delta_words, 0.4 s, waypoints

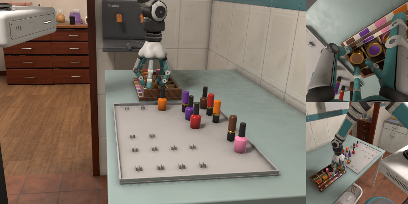R 6 325 1175, 0 100 0, 97 0 23, 52, tips 0 -34 147, 108 -35 133, 19 26 147, -21 29 146, -111 -36 130. Base. Camera 394, 1 33 94, 100 -3 0

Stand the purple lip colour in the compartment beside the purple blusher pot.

R right 34 up 42 near 43 cw 2 close 4t500502500i504499496m501500500r502497500l499500499 B500500500
